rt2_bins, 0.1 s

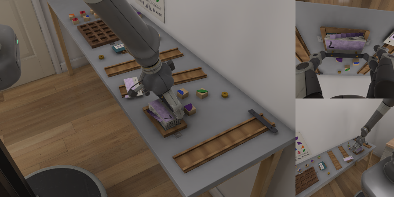R 578 -179 73, 28 7 -96, -15 99 3, 114, tips 0 -70 176, 30 95 176, 0 68 179, -30 94 176. Camera 297 -844 723, 23 72 -66, 93 -36 -7

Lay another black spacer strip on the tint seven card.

0 128 128 127 128 128 128 88 128 128 128 128 128 128 128 128 128 128 128 128
